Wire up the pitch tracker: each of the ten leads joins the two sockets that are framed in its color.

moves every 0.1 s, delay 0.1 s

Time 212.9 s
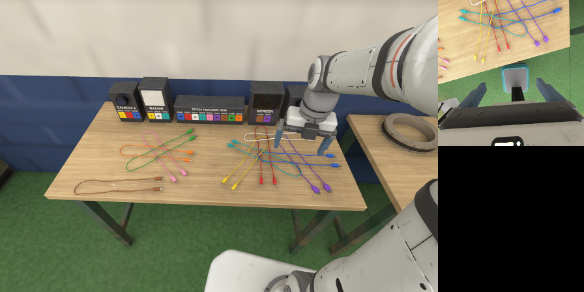C549 R555612346500600500597500477110e544513264 E514549

hold
R500501500
R500504500e500505500
R500509500e500510500
R500514500e500515499
R500518500e500519499
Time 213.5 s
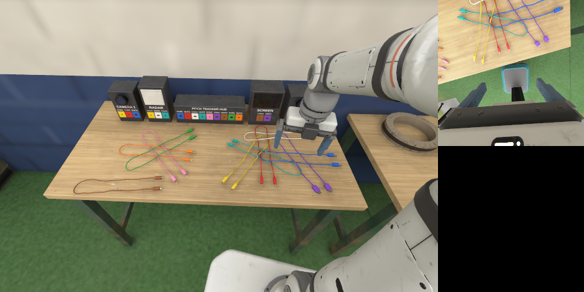C549 R555612346500600500597500477110e544514264 E514549

R500522500e500522500
R500525500e500522501
R500526500e500521502
R500525500e500521502
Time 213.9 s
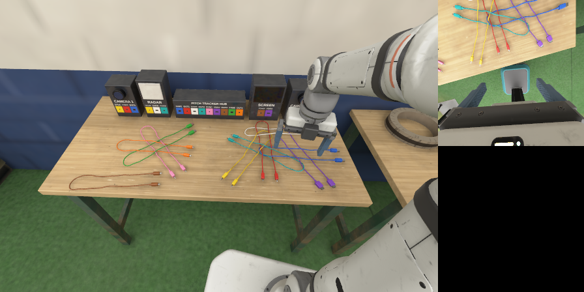C549 R555613346500600500597500477110e545514264 E514549

R500522500e500521500
R500521500e500521499
R500519500e500521499
R500520500e500521499
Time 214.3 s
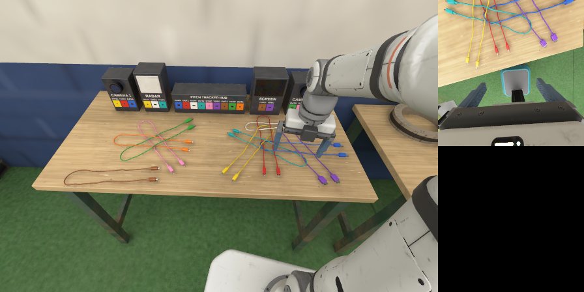C549 R555613346500600500597500477110e545513265 E514549

R500521500e500521500
R500521499e500521500
R500521500e500521500
R500520500e500521499
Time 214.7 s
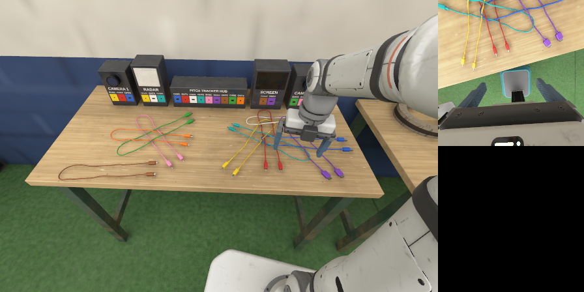C549 R555613346500600500597500477110e545514265 E514549

R500521500e500521500
R500520500e500521499
R500520500e500521500
R500520500e500521500
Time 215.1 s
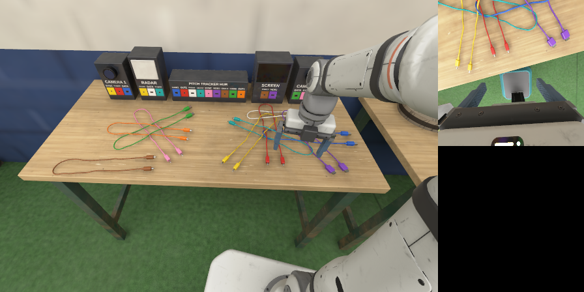C549 R555613346500600500597500477110e545514264 E514549

R500521500e500521500
R500521500e500521500
R500521500e500521500
R500520500e500521499
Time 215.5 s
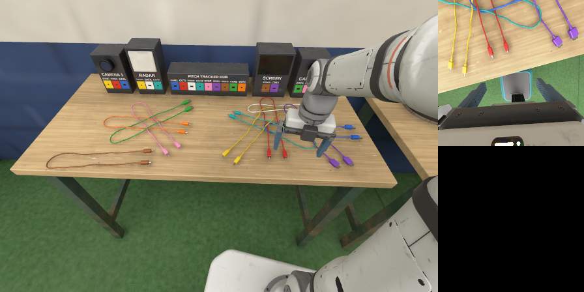C549 R555613346500600500597500477110e545514265 E514549

R500520500e500521499
R500521500e500521500
R500521500e500521500
R500518500e500521498
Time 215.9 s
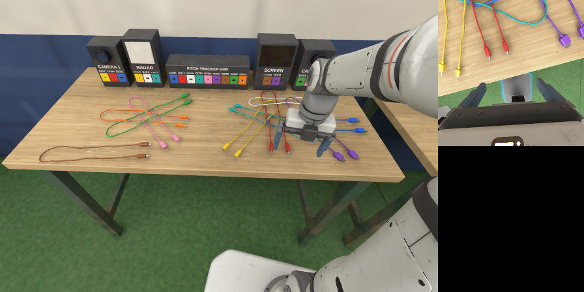C549 R555613346500600500597500477110e545513265 E514549

R500513500e500520496
R500508499e500513497
R500504500
hold
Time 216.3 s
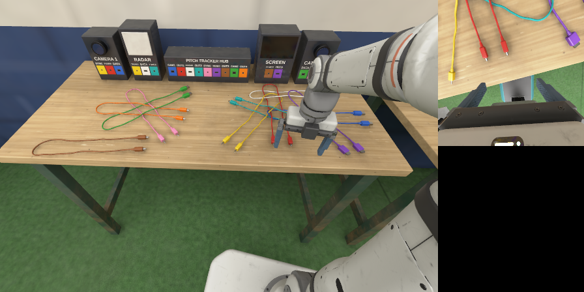C549 R555611346500600500597500477110e544513263 E514549

R500501500
hold
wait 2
B500500503
B500500510
